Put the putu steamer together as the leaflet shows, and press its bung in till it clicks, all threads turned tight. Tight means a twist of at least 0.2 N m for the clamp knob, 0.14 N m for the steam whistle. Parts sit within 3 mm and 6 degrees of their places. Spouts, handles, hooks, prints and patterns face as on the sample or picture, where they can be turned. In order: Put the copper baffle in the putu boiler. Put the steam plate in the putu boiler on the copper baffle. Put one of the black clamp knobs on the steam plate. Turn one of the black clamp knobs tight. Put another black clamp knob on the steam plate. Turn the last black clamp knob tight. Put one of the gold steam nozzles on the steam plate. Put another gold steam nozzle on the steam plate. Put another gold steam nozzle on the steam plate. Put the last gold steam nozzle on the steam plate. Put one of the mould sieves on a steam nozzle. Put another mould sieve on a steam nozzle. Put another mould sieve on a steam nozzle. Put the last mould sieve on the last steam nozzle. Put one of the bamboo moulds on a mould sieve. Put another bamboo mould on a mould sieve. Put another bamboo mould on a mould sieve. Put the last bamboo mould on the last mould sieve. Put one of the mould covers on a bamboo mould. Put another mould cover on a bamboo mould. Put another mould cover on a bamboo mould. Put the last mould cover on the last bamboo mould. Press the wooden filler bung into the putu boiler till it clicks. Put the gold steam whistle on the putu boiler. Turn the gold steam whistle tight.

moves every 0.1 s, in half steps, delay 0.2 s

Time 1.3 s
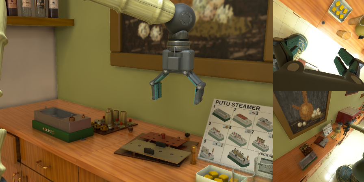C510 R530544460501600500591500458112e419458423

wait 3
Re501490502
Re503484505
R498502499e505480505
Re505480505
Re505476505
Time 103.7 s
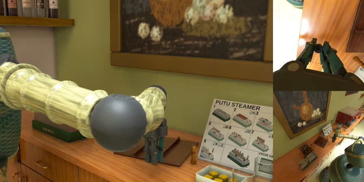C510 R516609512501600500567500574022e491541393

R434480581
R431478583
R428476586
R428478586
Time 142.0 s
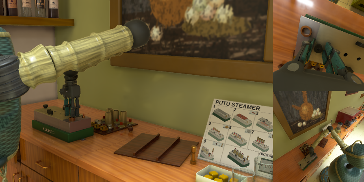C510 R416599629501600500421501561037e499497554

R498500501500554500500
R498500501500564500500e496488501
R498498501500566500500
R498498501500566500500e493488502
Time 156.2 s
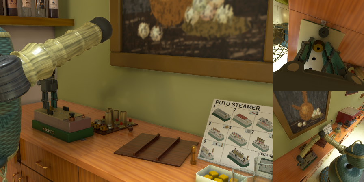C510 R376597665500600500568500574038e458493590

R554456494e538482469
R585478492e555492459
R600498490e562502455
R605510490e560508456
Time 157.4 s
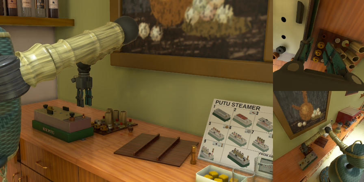C510 R429594661500600500567500574043e488493566

R517566498e506536508
R504548499e502524507
R498532499e498514508
R498520499e498510506
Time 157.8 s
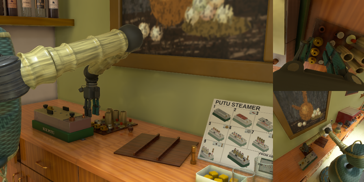C510 R437608660500600500567501574043e492502564

R498514499
R498510499
R498506499
R498504499
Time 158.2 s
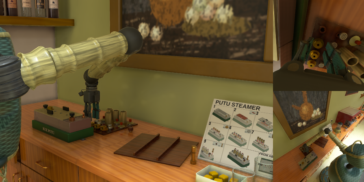C510 R437613660500600500567500574043e492504566

hold
hold
hold
R500514500
R501528498
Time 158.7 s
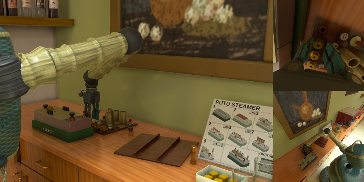C510 R437613660500600500567500574043e492505566

R501532498
R500526500e501518504
R500514500e501514502
Re502506499
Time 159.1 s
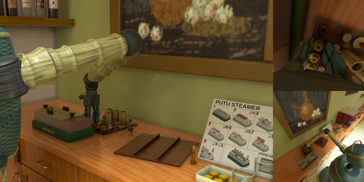C510 R437618660500600500567500574043e491507567

hold
R499500498500500500478
hold
R500500500
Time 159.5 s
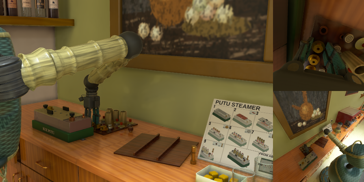C510 R437620660500600500567500574043e492509567

hold
hold
R500500500500500500496
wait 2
R500490500
R498474499
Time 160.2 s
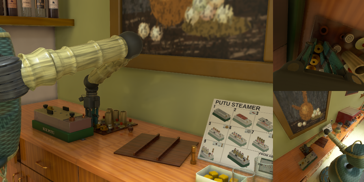C510 R437620660500600500567500574024e492509567

R498454499
R496436501e501468488
R487418501e497458489
R473408499e490450493
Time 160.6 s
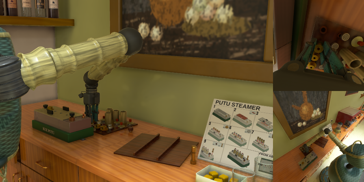C510 R437613660500600500567500574024e492505566

R452414499e481450501
R430426497e472456513
R416446497e465464521
R409460500e461470529
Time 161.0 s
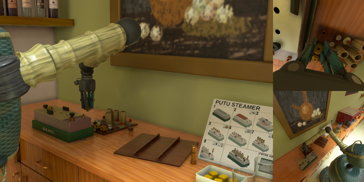C510 R429594659500600500567500574024e490495564

R403468498e457476534
R403466498e454474533
R402468496e452476532
R404470496e452480532
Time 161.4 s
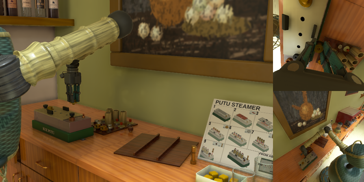C510 R409586658500600500568500574024e481488570

R412474496e452480530
R422480497e457486528
R447496498e471498521
R473514499e486508515
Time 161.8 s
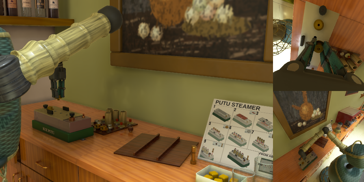C510 R389580657500600500568500574024e470482576

R492520500e495510509
R498518499e498508506
R500514500e498508506
R500510500e499506504
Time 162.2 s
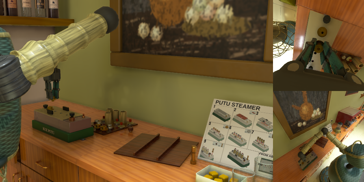C510 R383582657500600500568500574024e466483580

R500508500e499504502
Re499504502
hold
R500500500
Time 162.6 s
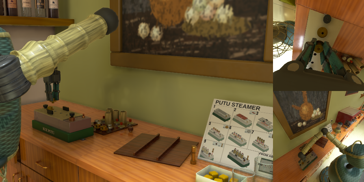C510 R383584657500600500568500574024e466484581

hold
hold
R505508495
R513520491
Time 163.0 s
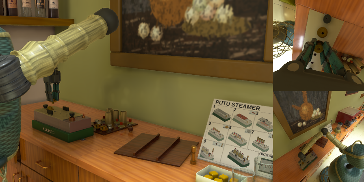C510 R383585657500600500568500574024e466484581

R515528490
R515532492
R510528494e508516502
R502520499e503512503
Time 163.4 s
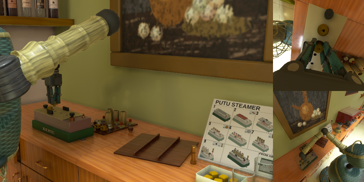C510 R386589655500600500568500574024e467485580

R500516500e498510506
R498516499e498510506
R500516500e498510506
R500516500e499508504
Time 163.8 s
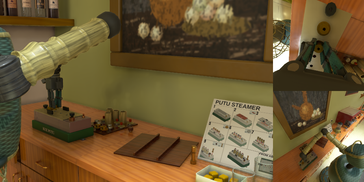C510 R387594655500600500567500574024e468488581

R500516500e499508504
R500514500e499508504
R500508500
hold
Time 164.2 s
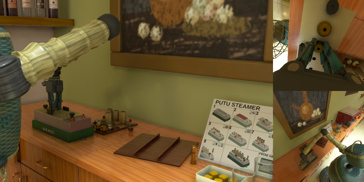C510 R387598655500600500567500574024e468490582

hold
R500500500500500500514
hold
hold
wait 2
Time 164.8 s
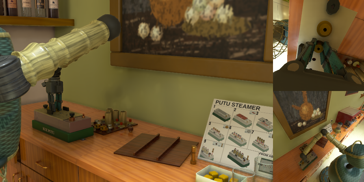C510 R387598655500600500567500574024e468491582

hold
hold
hold
R498488499
R502472499
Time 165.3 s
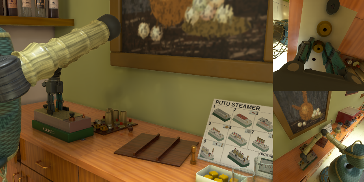C510 R387598655500600500567500574038e468491582

R519456497
R540450497501500498505e528478468
R572470493e547492459
R598496492e560504450
